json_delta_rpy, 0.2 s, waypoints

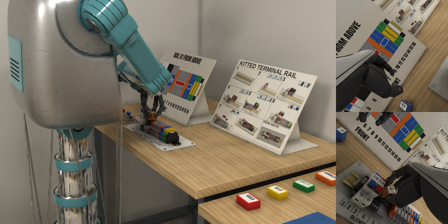R 374 140 892, 0 -3 -100, 100 -2 0, 8, tips 8 35 123, 29 55 124, 4 60 125. L 468 295 947, -1 0 -100, -95 30 1, 22, tips 15 -21 125, 16 -72 125, 6 -44 74. Base. Camera -445 -1428 1402, 48 84 -27, 87 -50 0

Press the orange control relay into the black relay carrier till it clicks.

{"right": {"position": {"x": -3.8, "y": 5.6, "z": -6.0}, "rotation": {"roll": 0.1, "pitch": 0.4, "yaw": 0.8}, "grip": 0.01, "thumb": {"thumb_x": 15.0, "thumb_y": 31.0, "thumb_z": -15.0}, "index": {"index_x": -10.0, "index_y": -20.0, "index_z": -11.0}, "middle": {"middle_x": 1.0, "middle_y": -11.4, "middle_z": -5.2}}, "left": {"position": {"x": -0.1, "y": 0.5, "z": -0.3}, "rotation": {"roll": -0.1, "pitch": 0.0, "yaw": 0.0}, "thumb": {"thumb_x": 0.3, "thumb_y": 0.6, "thumb_z": 0.3}, "index": {"index_x": -0.1, "index_y": -0.2, "index_z": 0.0}, "middle": {"middle_x": 0.1, "middle_y": 0.2, "middle_z": 0.1}}, "base": {"forward": -0.1, "left": 0.1, "turn_left": 0.0}}
